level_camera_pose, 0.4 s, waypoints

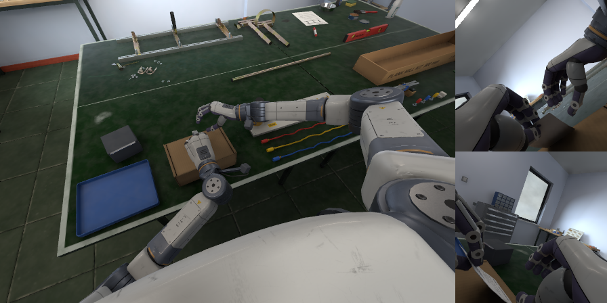R -92 521 492, -69 72 -11, -70 -62 36, 34, tips 15 22 124, 21 71 125, 4 72 125, -12 72 121, -27 74 110. L -102 509 399, -33 64 69, 24 76 -60, 0, tips 15 -42 124, 24 -54 125, 6 -53 125, -10 -43 56, -22 -41 51. Base. Camera 1424, 0 82 57, 100 0 0
R477630373431572489430438536034t500500500i500500500m500500500r500500500l500500500 L474627350467564569524576440000t500500500i500500500m500500500r500500500l500500500 B500500500

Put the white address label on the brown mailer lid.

R466635367431572489430438535034 L476636346466564569523576440000t501490497i499505498m500506497
